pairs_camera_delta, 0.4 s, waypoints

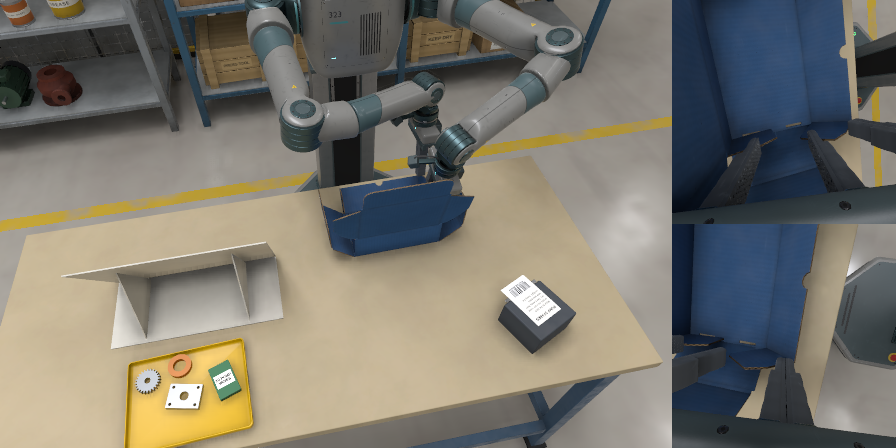R 244 -154 1376, 6 71 70, -19 -68 70, 0. L 262 -66 1294, -2 42 91, -19 -89 41, 65. Base. Camera 1068, -4 -63 -78

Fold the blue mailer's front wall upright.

R: position x=-2 y=-3 z=+1 rotation rx=-0.4 ry=+0.2 rz=-0.1 grip=+5 | L: position x=+1 y=+3 z=+7 rotation rx=+1.7 ry=-0.3 rz=+0.0 grip=+1 | base forward=+0 left=+0 turn_left=+0.0
